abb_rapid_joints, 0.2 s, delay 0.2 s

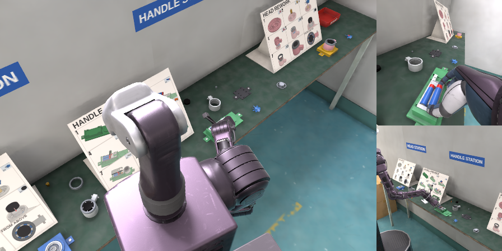R joints 6 12 20 84 -11 -52 72, 492 -403 50, 48 13 -87, 24 -97 0, 29, tips 12 11 104, 12 68 105, 5 38 53, -8 36 47, -18 35 43. Torso joints 743. Base. Camera -155 56 1025, 56 -28 -78, -45 -89 0
MoveAbsJ [6.2,12.1,19.8,84.1,-10.6,-51.8,71.8], vmax, fine, tool0;
g_MoveTo 29.4;
Set_thumb [11.6,10.6,104.4];
Set_index [12.3,67.5,105.0];
Set_middle [5.3,37.8,52.7];
Set_ring [-8.5,36.3,47.1];
Set_little [-18.3,35.2,42.7];
Set_torso [743.3];
Set_base [0.0,0.0,0.0];

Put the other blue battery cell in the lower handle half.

MoveAbsJ [6.2,11.9,19.8,83.2,-10.9,-51.0,72.0], vmax, fine, tool0;
g_MoveTo 14.5;
Set_thumb [13.7,23.6,103.4];
Set_index [13.3,56.2,104.2];
Set_middle [5.3,37.8,52.6];
Set_ring [-8.6,36.5,47.0];
Set_little [-18.0,35.2,42.6];
Set_base [0.0,0.1,0.0];
